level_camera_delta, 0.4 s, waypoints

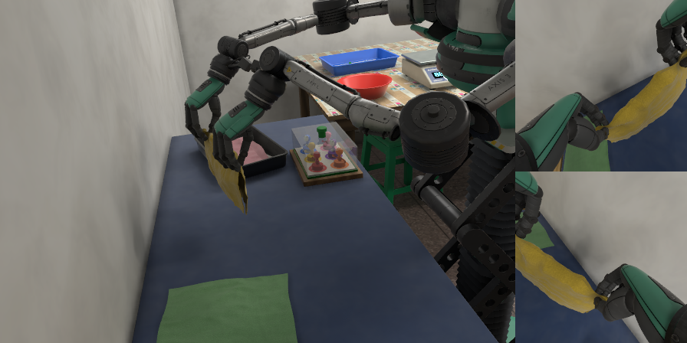R -172 386 1020, -2 100 -5, -87 -4 -48, 1, tips 16 41 122, 21 56 124, 4 57 124, -12 54 121, -27 56 109. L -91 383 836, -3 100 3, 96 2 26, 1, tips 15 -38 123, 21 -52 125, 4 -55 124, -13 -49 122, -28 -51 109. Base. Camera 608, -5 44 90, 99 11 0

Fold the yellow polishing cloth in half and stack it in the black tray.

R490499511500499500499t500503499i500498500m500500500r500501500l500500500 L492499512500499500499t501494498i500504498m500500500r500500500l500500500 B500500500
